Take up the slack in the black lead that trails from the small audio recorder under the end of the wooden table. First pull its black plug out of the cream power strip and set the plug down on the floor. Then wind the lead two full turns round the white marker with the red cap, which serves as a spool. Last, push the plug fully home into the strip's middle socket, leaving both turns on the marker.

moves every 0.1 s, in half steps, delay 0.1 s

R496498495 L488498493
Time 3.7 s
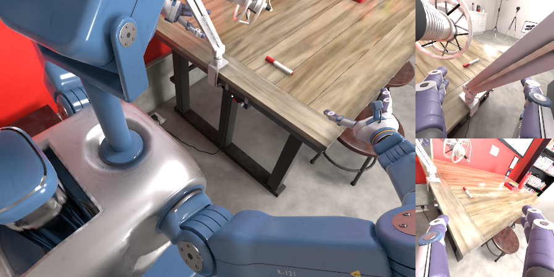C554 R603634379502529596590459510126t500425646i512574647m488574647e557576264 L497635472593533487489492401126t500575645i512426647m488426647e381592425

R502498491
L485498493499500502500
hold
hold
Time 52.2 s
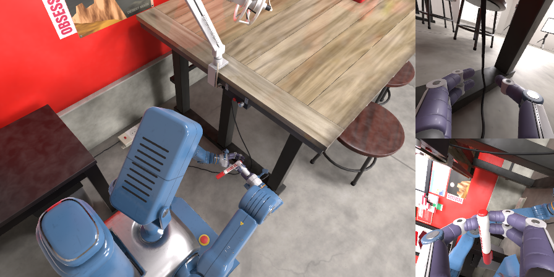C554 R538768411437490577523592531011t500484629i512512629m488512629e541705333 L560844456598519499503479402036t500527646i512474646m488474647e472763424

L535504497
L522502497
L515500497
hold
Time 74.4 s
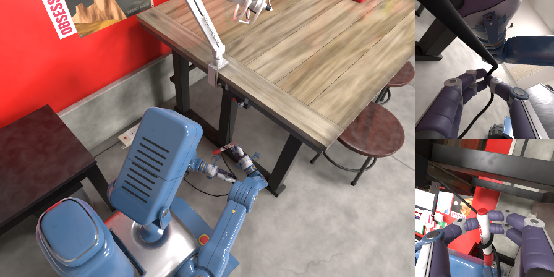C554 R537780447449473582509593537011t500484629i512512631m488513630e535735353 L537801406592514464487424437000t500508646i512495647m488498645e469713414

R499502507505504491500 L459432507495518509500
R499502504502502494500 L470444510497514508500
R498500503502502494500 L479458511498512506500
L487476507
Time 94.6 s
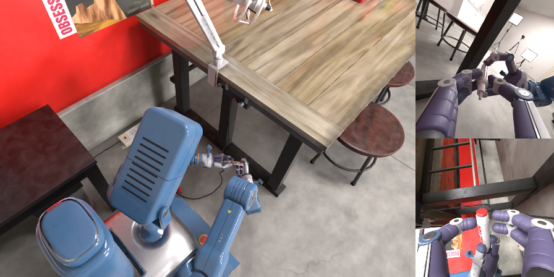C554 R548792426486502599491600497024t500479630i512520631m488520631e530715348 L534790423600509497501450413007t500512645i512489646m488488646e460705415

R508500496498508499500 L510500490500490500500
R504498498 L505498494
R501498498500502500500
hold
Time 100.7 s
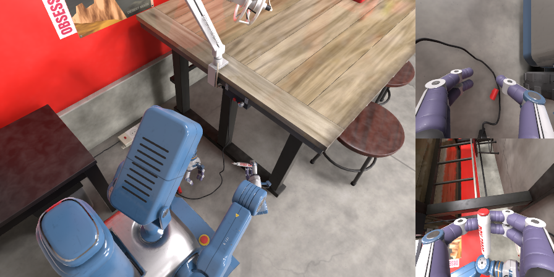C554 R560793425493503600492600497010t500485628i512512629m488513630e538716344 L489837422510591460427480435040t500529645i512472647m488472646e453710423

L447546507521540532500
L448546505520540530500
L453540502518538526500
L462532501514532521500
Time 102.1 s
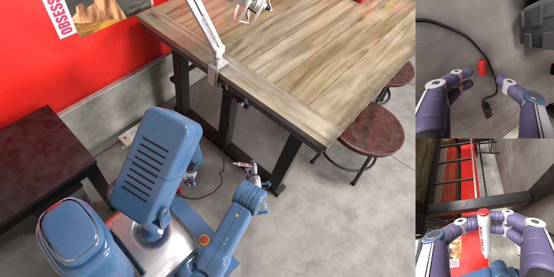C554 R560793425493503600492600497010t500485628i512512629m488513630e538716344 L471853424465593487413463468039t500528645i512472647m488472646e474721414

L494510498505500491500t500497499i500503499
L491514498504498488500t500492498i500506498m500506499
L490514497505498486500t500500501i500501500m500501500
L490514497505500486500t500502501
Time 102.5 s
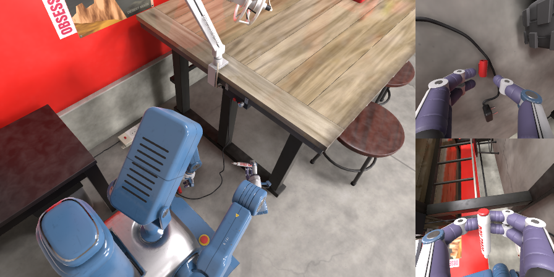C554 R560793425493503600492600497010t500485628i512512629m488513630e538716344 L470856424473596490410471466025t500521644i512479646m488478646e471721417

L491514498505500486500t500504501
L490518497504498488500
L490524497503498490500i500499500
L490528497
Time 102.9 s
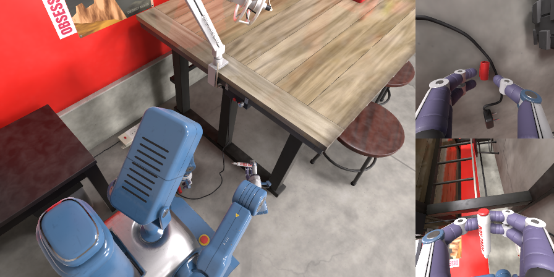C554 R560793425493503600492600497010t500485628i512512629m488513630e538716344 L469859423481598493409479465029t500524645i512478647m488477646e469721419

L491532498
L493524499
L494512498
hold
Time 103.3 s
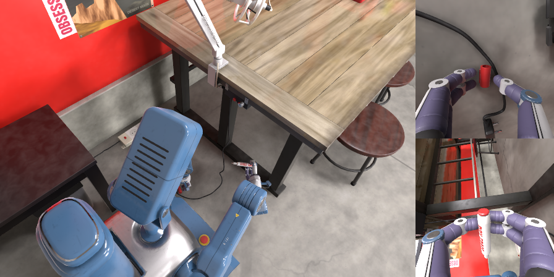C554 R560793425493503600492600496010t500485628i512512629m488513630e538716344 L468866423483598493408482465030t500524645i512477647m488477646e469727422

hold
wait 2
L496500499
L496502499
L496504499
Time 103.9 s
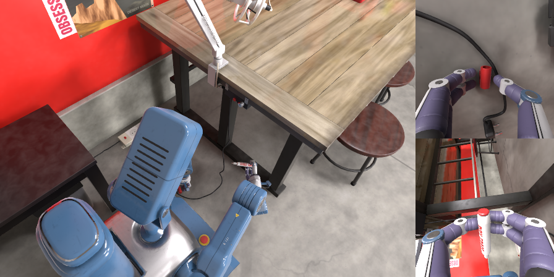C554 R560793425493503600492600497010t500485628i512512629m488513630e538716344 L468866423483598493408482465030t500524645i512477647m488477646e469727422

hold
L496498499
Lm500499501
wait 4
L494500501t500498500i500502500m500502500
Lt500495500i500505500m500505500
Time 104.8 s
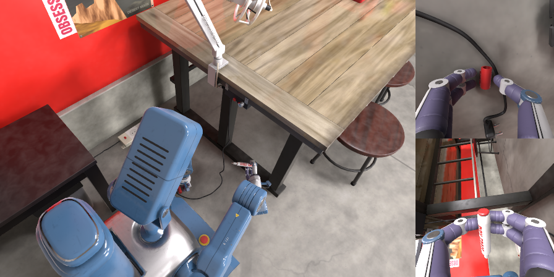C554 R560793425493503600492600497010t500485628i512512629m488513630e538716344 L468866423483598493408482465030t500524645i512477646m488477647e470728422

hold
Lt500495500i500505500m500505500
Lt500495500i500505500m500505500
Lt500495500i500505500m500505500
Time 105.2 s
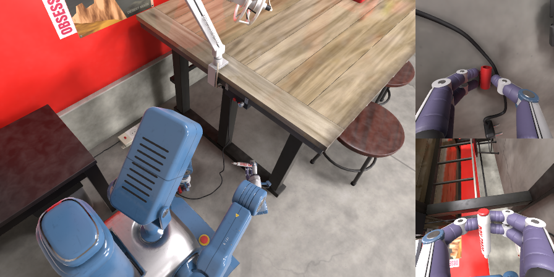C554 R560793425493503600492600497010t500485628i512512629m488513630e538716344 L468867423483598493408482465021t500520645i512482646m488482647e469728422

Lt500495500i500505500m500505500
Lt500495498i500504499m500504499
Lt500486494i500510496m500510496
Lt500478488i500516492m500517492
Lt500477488i500517492m500518492
Li500517493m500518492
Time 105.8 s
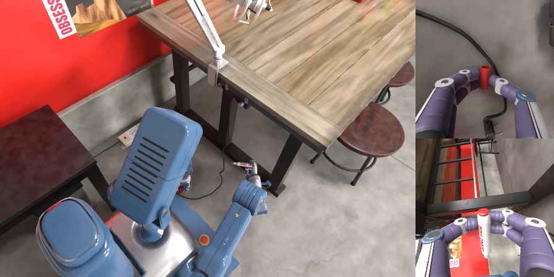C554 R560793425493503600492600497010t500485628i512512629m488513630e538716344 L468866423483598493408482465012t500515644i512486646m488486646e469728422

Li500517493
Lt500479490
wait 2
R494500498500496500500 L496492499
R490502497498494499500 L496484499
R488504496500490497500 L498478499
R484506498498486496500m500482489 L498476499500498500500t500488494i500510496m500510496
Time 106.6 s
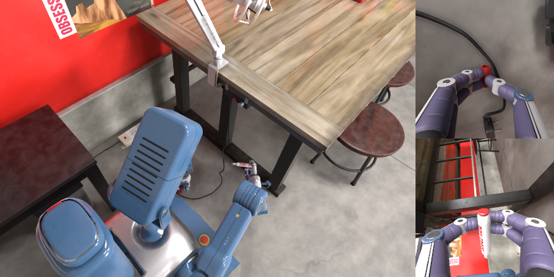C554 R559793425490503599492600496010t500485628i512512629m488513630e538716344 L468864423483598493408482465000t500508642i512491644m488491644e469726422

R482506497498484496500 L502456501499490502500
R478506496498482496500 L502444501498480503500t500487493i500511495m500511495
R478506496500482497500 L507446498495468506500
R478508496500482497500 L512454494492456507500
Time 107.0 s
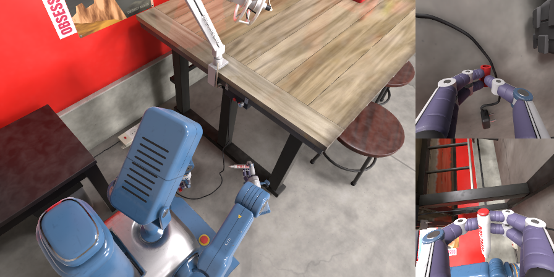C554 R554795424478505597496600494010t500485628i512512629m488513630e541718343 L469855423483598490413480456000t500508642i512491645m488491645e465716419

R478508496498482496500 L517458491488452506500
R478506496498482496500 L523456487484450505500
R478508496498482496500 L531454483482452504500
R478508496498482496500 L535452481480452502500
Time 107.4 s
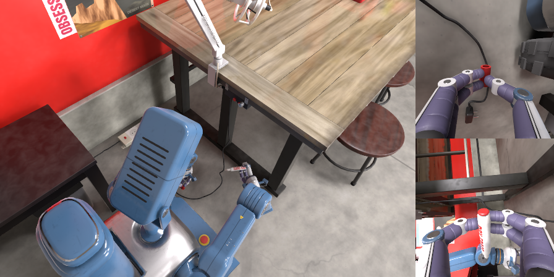C554 R550797424467506594499600493010t500485628i512512629m488513630e542720343 L472847421484596477431473433000t500508642i512491645m488491645e462712419

R480508497498484496500 L539448482480452502500
R482506497498484496500 L541446483480452502500
R484506495500486497500 L545440481479452504500
R485504496498488499500 L545438481478454503500
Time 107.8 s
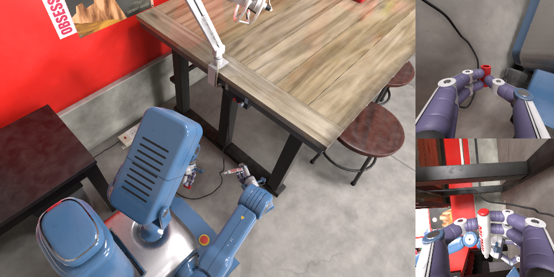C554 R546799423456509589503600492010t500485628i512512629m488513630e544721343 L481836417493591460459461418000t500508642i512491645m488491645e459708418

R488502499498492499500 L549434480476454504500
R491500498498494499500 L549432480476454504500
L550430478476454504500
L554428476475454503500
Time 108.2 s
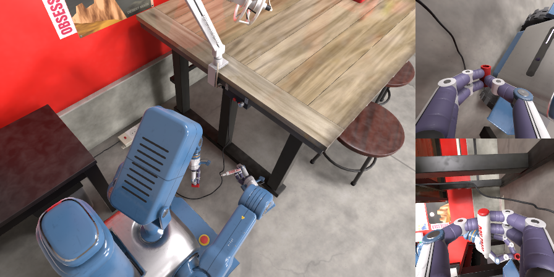C554 R543800422450510586504599491010t500485628i512512629m488513630e544722343 L493820412509582444493444417000t500508642i512491645m488491645e455701415

R498498499 L553430478478458503500
L552430479478458503500
L545440481479464501500
L537452485482472501500
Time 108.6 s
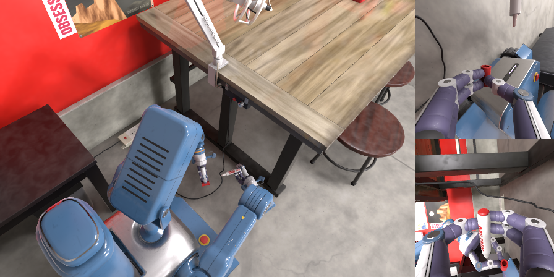C554 R543800422450510586504599491010t500485628i512512629m488513630e544722343 L504807408524574437516433427000t500508642i512491645m488491645e454697411

L527462488487480500500
L519472492492484501500
L509486495
L502494497
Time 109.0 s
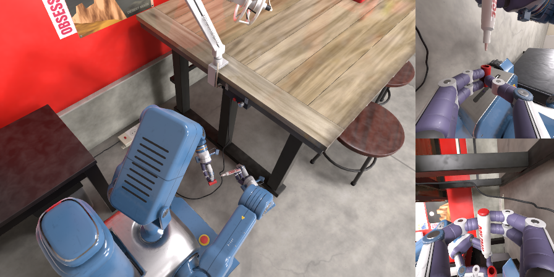C554 R543800422450510586504599491010t500485628i512512629m488513630e544722343 L511798405534568435529426439000t500508642i512491645m488491645e453694408

L498498499498500499500
hold
hold
L501496506501502498500
